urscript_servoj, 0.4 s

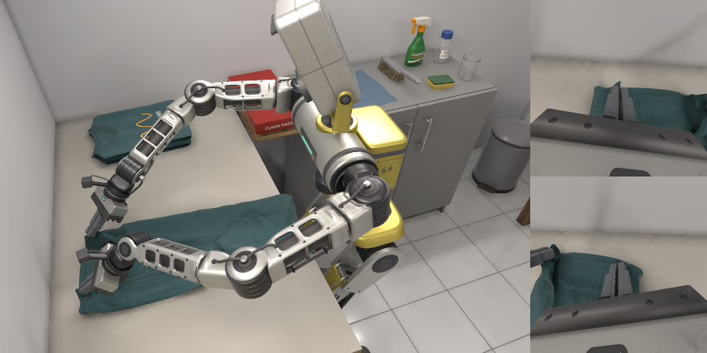R joints 93 15 -117 58 -99 27 35, 704 -69 853, 66 28 -69, 39 -92 0, 2. L joints 78 18 -89 57 -131 45 48, 714 104 840, 72 -10 -68, -14 -99 0, 4. Torso joints 334. Base. Camera 423 779 1748, -18 -71 -68, -97 25 -1
servoj([1.6167, 0.2679, -2.0347, 1.0107, -1.7333, 0.4744, 0.6065]) # right
rq_move(250) # right
servoj([1.3630, 0.3070, -1.5566, 0.9960, -2.2937, 0.7772, 0.8426]) # left
rq_move(246) # left
set_torso([0.334])
set_base([0.000, 0.000, 0.0000])

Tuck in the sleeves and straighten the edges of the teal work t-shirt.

servoj([1.6088, 0.2582, -2.0324, 0.9906, -1.7345, 0.4650, 0.6007]) # right
rq_move(243) # right
servoj([1.3597, 0.3148, -1.5542, 1.0015, -2.2958, 0.7660, 0.8424]) # left
rq_move(255) # left
